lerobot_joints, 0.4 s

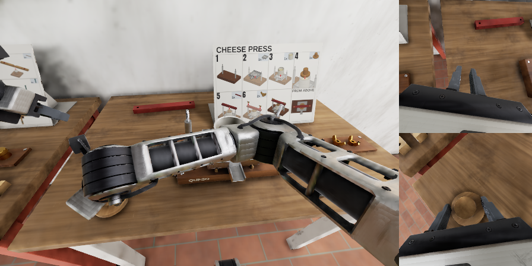R joints 71 -6 -87 106 -135 77 53, 312 206 45, 31 50 -81, 85 -53 0, 70. L joints 84 80 -71 113 -95 68 15, 481 337 156, 55 -19 -82, -32 -95 0, 20. Torso joints 311. Base. Head -6 43. Camera 123 -8 390, 73 -7 -68, -10 -100 0
{"right_j1.pos": 71.0, "right_j2.pos": -5.9, "right_j3.pos": -86.9, "right_j4.pos": 106.3, "right_j5.pos": -135.1, "right_j6.pos": 77.5, "right_j7.pos": 52.7, "right_grip.pos": 64, "left_j1.pos": 83.8, "left_j2.pos": 80.0, "left_j3.pos": -70.8, "left_j4.pos": 112.7, "left_j5.pos": -94.6, "left_j6.pos": 68.2, "left_j7.pos": 15.0, "left_grip.pos": 18, "t1.pos": 310.9, "forward.pos": 0.0, "left.pos": 0.0, "turn_left.pos": 0.0, "pan.pos": -5.6, "tilt.pos": 42.6}

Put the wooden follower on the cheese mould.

{"right_j1.pos": 70.8, "right_j2.pos": -6.0, "right_j3.pos": -87.2, "right_j4.pos": 105.9, "right_j5.pos": -135.3, "right_j6.pos": 77.0, "right_j7.pos": 52.5, "right_grip.pos": 27, "left_j1.pos": 83.8, "left_j2.pos": 80.0, "left_j3.pos": -70.8, "left_j4.pos": 112.7, "left_j5.pos": -94.6, "left_j6.pos": 68.2, "left_j7.pos": 15.0, "left_grip.pos": 18, "t1.pos": 310.9, "forward.pos": 0.1, "left.pos": 0.0, "turn_left.pos": 0.0, "pan.pos": -5.6, "tilt.pos": 42.6}
